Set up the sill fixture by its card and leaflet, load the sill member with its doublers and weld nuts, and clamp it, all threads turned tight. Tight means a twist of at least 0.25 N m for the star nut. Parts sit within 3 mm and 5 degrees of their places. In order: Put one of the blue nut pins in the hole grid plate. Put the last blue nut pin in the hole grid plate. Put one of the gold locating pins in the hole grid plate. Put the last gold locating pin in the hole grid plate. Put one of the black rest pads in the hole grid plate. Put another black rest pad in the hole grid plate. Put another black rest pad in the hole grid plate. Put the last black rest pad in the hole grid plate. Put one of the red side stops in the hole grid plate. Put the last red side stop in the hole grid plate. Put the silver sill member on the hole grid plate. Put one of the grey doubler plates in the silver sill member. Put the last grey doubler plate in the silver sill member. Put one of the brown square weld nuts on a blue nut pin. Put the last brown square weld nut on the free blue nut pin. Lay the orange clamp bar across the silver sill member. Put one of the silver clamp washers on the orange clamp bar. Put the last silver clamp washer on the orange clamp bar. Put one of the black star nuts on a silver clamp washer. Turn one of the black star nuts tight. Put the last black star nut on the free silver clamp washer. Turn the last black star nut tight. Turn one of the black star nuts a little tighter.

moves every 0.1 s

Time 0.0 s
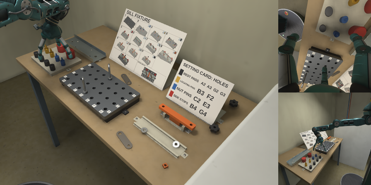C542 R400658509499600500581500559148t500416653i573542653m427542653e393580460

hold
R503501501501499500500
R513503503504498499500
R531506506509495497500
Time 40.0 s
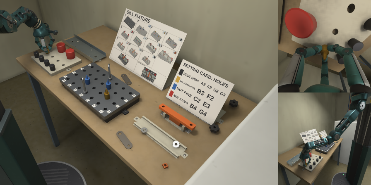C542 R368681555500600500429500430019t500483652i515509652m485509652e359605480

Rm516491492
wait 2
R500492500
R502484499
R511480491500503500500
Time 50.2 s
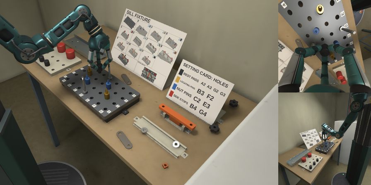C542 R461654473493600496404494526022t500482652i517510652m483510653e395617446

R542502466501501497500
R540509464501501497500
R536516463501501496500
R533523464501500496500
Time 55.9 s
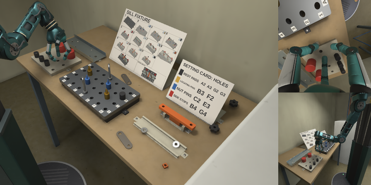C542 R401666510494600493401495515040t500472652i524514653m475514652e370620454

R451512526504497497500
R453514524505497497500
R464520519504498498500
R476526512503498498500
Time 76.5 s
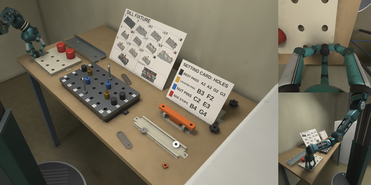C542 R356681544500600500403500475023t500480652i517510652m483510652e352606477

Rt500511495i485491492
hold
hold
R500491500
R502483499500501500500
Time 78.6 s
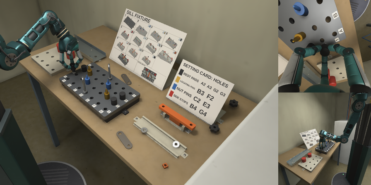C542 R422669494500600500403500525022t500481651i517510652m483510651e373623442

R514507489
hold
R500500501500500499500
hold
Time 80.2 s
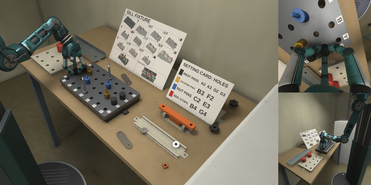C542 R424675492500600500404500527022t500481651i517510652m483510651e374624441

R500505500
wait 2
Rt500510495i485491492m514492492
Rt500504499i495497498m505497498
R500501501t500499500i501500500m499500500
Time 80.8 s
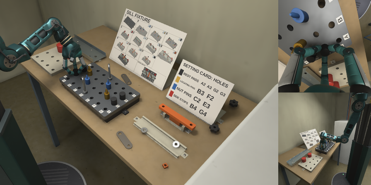C542 R424675492500600500404500527023t500481652i518510652m483510652e374624441

R499498501
R499488502500499500500t500499500m499500500
R498478506499498500500t500499500i501500500m499501500
R493476520499495500500t500496500i504502500m496502500
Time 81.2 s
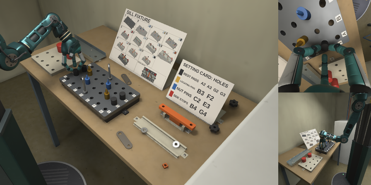C542 R424669494500600499403500525027t500479652i519511652m481511652e374623442

R487482535498493500500t500489500i510506500m490506500
R483491545499492500500t500484500i514508500m486508500
R482498548500491500500t500486500i512507500
R482502549500491500500
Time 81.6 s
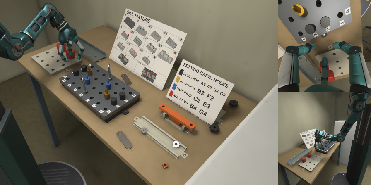C542 R417666513501600498401501513057t500463652i532518652m468518652e375620454

R482503549501492500500
R482503548501492501500m498501501
R482504547501491501500
R482506546502491500500
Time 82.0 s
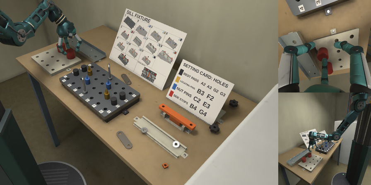C542 R410667533500600498400500500062t500461652i534520652m466520653e375613468

R483510543502491500500
R489517530501493500500
R495524515501496500500
R498524504
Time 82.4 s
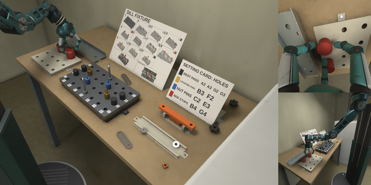C542 R405675544500600499400500492062t500461652i534520652m466520653e374605479

R500519500
R500511499
hold
R500501500
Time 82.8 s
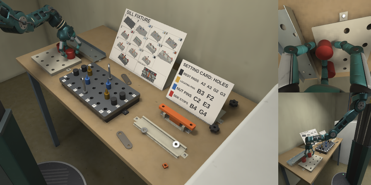C542 R405679543500600500400500492062t500461652i534520652m466520653e375605479

Rt500502501i498499500m503498500
Rt500504501i496498500m505497500
hold
Rt500505500i496498500m505497500
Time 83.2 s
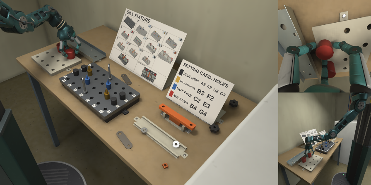C542 R405679544500600500400500492054t500465653i531518652m470517653e375605479

Rt500506500i496498500m505497500
Rt500506500i496498500m505497500
Rt500506500i496498500m501500500
Rt500500499i499499500
Rt500507497i492496497m509495496
Rt500513495i485491494m518490493
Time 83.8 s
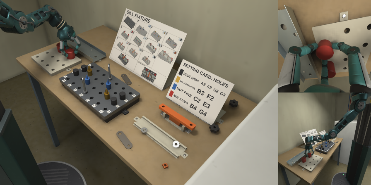C542 R405679543500600500400500492047t500469653i528516652m472516653e375605479

Rt500519493i479488490m523487489
Rm522487490
hold
Ri480489491
hold
R500499500
R500492500
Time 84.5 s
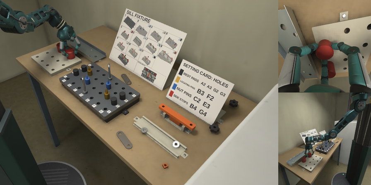C542 R405679543500600500400500492044t500470652i527515652m474515652e375605479

R502483499
R510478493499504500500
R521477485499509501500
R534480477499512501500
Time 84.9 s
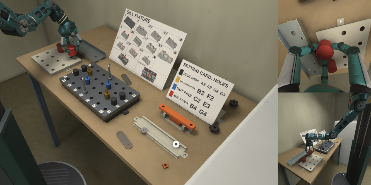C542 R411670540500600499400500500044t500470652i527515652m474515652e376606477

R543483472499513501500
R547486469499514500500
R546487468499513500500
R546488467499513500500
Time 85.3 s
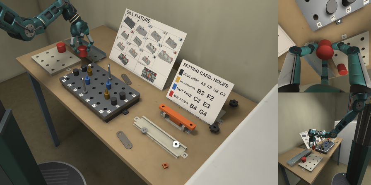C542 R430664527499600499402499519044t500470652i527515652m474515652e384608472

R546487467499513500500
R545487467499513500500
R545487467499513500500
R545488466499512500500
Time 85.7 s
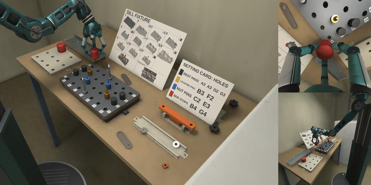C542 R447659514498600498407499535044t500470652i527515652m474515652e394607468

R545487466499512500500
R544487466500512500500
R544487465500513499500
R543488464500513499500
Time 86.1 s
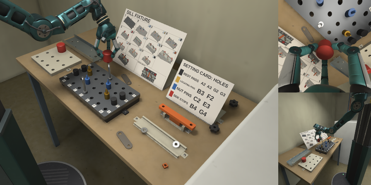C542 R468654498498600498416499554044t500470652i527515652m474515652e405603464

R541490462499512500500
R537497458499512500500
R534504455500512499500
R529512453500512499500
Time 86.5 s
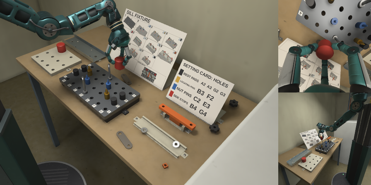C542 R484654480497600499426499568044t500470652i527515652m474515652e415599459

R525517452500512499500
R523521452500512498500
R521522455500511498500
R516522464501510498500
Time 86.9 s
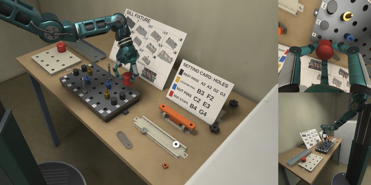C542 R493663461498600499439500579044t500470652i527515652m474515652e422597450

R511520475501508498500
R505513488
hold
R499499501500500499500
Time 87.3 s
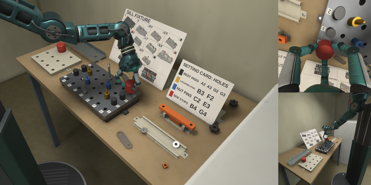C542 R495667456500600500443500582044t500470652i527515652m474515652e425595448

hold
hold
hold
R500500500
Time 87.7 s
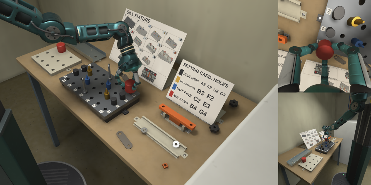C542 R495667456500600500443500582044t500470652i527515652m474515652e424596448

R500501500
R500503500
R500504500
R500504500
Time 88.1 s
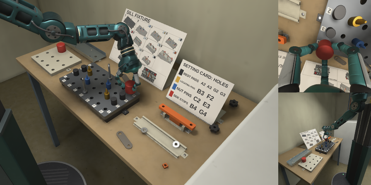C542 R495669456500600500443500582044t500470652i527515652m474515652e425595448

R500504500
R500505500
R499505500
R499504500
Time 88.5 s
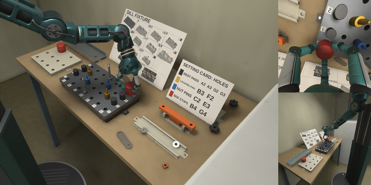C542 R495670456500600500443500582044t500470652i527515652m474515652e426594448

R500504500
R500505500
R500504500
R500503500
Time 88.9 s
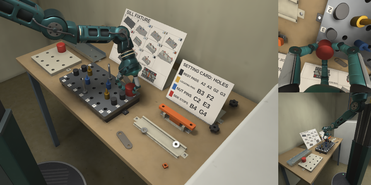C542 R495672456500600500443500582044t500470652i527515652m474515652e427593448

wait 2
Rt500513496i485491494m516491494
R500501500t500504499i495497499m506497499
Rt500499500i501500500m499500500
R500500500t500499500
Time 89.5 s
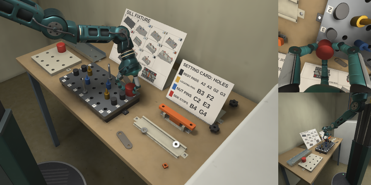C542 R495672456500600500443500582047t500469653i528516652m473516653e427592449

Rt500498500i501501500m499501500
R500497500t500501500i499500500m501500500
R499485501499499500500t500498500i502501500m498501500
R496473505499497501500t500493500i507504500m494504500
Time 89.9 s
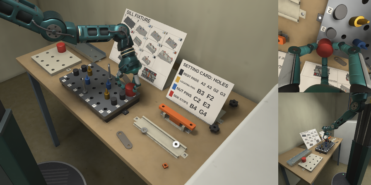C542 R495668457500600500442500582050t500467653i529517652m472516653e426594448

R489469519499491503500t500492500
R481472533498485504500i504502500
R475476543497482504500t500498500
R473480547498481504500
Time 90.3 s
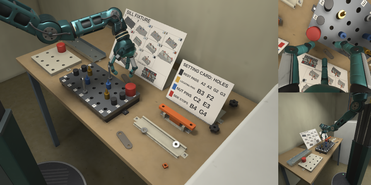C542 R487657471496600496426500568063t500460653i535520652m466520653e419599452

R471484547499481504500
R469486545499481504500
R465492544499481503500
R462497542499481502500
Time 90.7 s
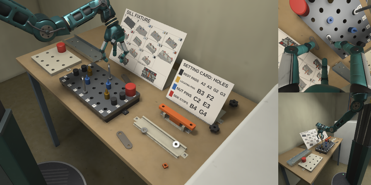C542 R473652490493599493411497545063t500460653i535520652m466520653e411601460

R460503541500481502500
R459506540500480502500
R459509539501480502500
R458510538501480502500
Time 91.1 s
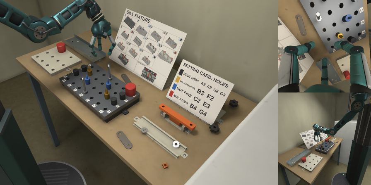C542 R456654506493599491402495517063t500460653i535520652m466520653e401606465

R458509537501481501500
R457509537501481501500
R457509537502480501500
R457510536502480501500
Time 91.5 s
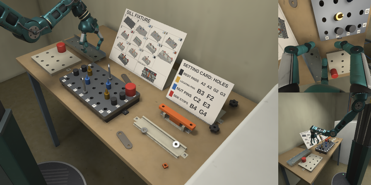C542 R438658522495599490401494488063t500460653i535520652m466520653e391608469

R457509536502481501500
R457509536502481501500
R457508535503480501500
R457508535503480500500
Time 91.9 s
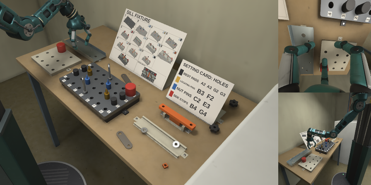C542 R422661535497600492407494464063t500460653i534520652m466520653e383608472

R457508534503481500500
R457508534503481500500
R456508533503480500500
R457508533504480500500
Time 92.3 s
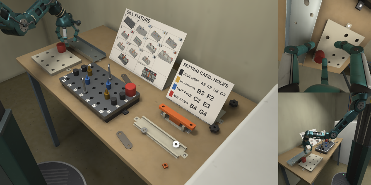C542 R402665551499600495423496436063t500460653i534520652m466520653e376606477

R459510531504481500500
R463514527504482500500
R474520519503485500500
R486525510502490500500
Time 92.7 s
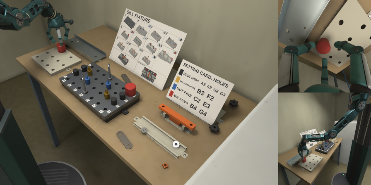C542 R389671561501600499440499420063t500460653i534520652m466520653e370603482

R495525504
R499522501501499501500
R501513500
hold
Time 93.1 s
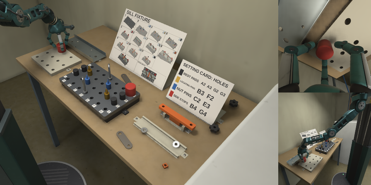C542 R388679562500600500442500419063t500460653i534520652m466520653e370600485

hold
Rt500503500i498499500m503498500
Rt500506500i496498500m505497500
Ri496498500
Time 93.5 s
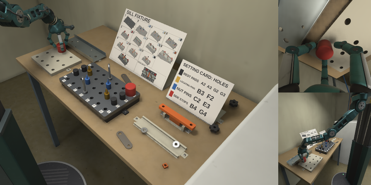C542 R388679561500600500442500419056t500464653i532519652m469518653e370600485

Rt500506500i496498500m505497500
Rt500506500i496498500m505497500
Rt500506500i496498500m505497500
Rt500501500i496498500m501500500
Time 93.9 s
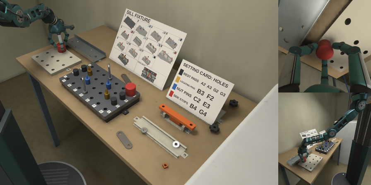C542 R388678561500600500442500419047t500469653i528516653m472516653e370600485

Ri496498500
Rt500505498i497498499m505497498
Rt500512496i490494496m514492495
Rt500518494i483490493m521487491
Rt500519493i480488491m523486489
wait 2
R500493500
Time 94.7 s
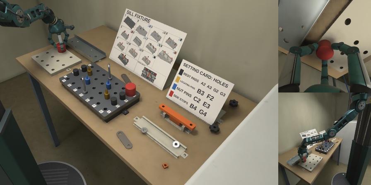C542 R388679561500600500442500419044t500471652i526515652m473515653e370600485

R501485499
R507480493500502500500
R516480486500505500500
R526485476499507501500
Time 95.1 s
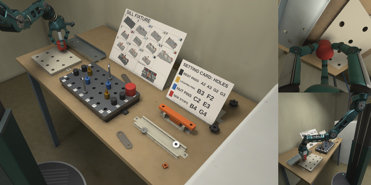C542 R391672559500600500439500421044t500471652i526515652m473515653e371605480

R534488469499507501500
R539492464499508501500
R539493463499508501500
R538494463499508500500
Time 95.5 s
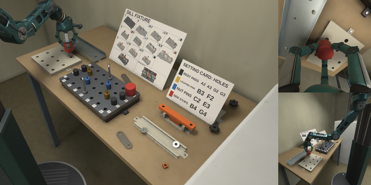C542 R404668547498600499432498427044t500471652i526515652m473515653e376612469

R538495464499508500500
R539496464499509500500
R539495464499509500500
R538495464499508499500
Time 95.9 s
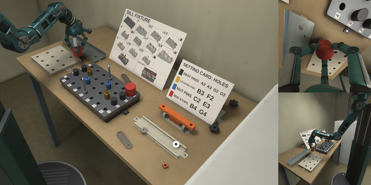C542 R422666529498600499422498437044t500471652i526515652m473515653e381616460

R538496463499508499500
R538497463500509499500
R538497463500509499500
R537498463500509499500
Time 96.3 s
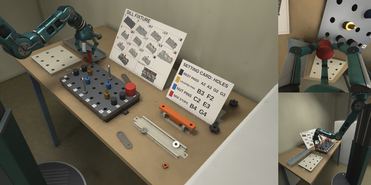C542 R438664514499600499415498447044t500471652i526515652m473515653e385618453

R536501465500509499500
R529505471501508499500
R519509479500507499500
R509507489500504499500
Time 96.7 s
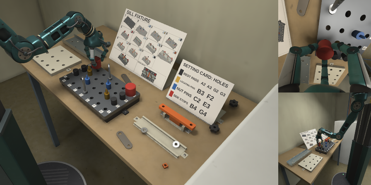C542 R451666502499600500409499457044t500471652i526515652m473515653e388619448

R502503496
hold
hold
hold
